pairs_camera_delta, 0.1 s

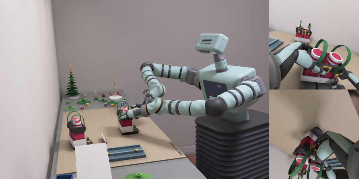R -23 133 1535, -95 18 -25, 16 98 8, 3, tips 15 28 90, 15 50 92, 5 37 56. L -48 143 1470, -47 31 83, 83 -16 53, 72, tips 13 4 105, 18 -79 105, 3 -82 105. Base. Camera 539, -3 -98 -20

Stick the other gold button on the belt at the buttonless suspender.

R: position x=-4 y=+0 z=-1 grip=-2 thumb thumb_x=+0 thumb_y=+2 thumb_z=-1 index index_x=+0 index_y=-3 index_z=-1 middle middle_x=+0 middle_y=+0 middle_z=+0 | L: position x=+0 y=+0 z=+0 grip=-15 thumb thumb_x=+0 thumb_y=-8 thumb_z=+1 index index_x=+0 index_y=+8 index_z=+1 middle middle_x=+0 middle_y=+3 middle_z=+0 | base forward=+0 left=+0 turn_left=+0.0
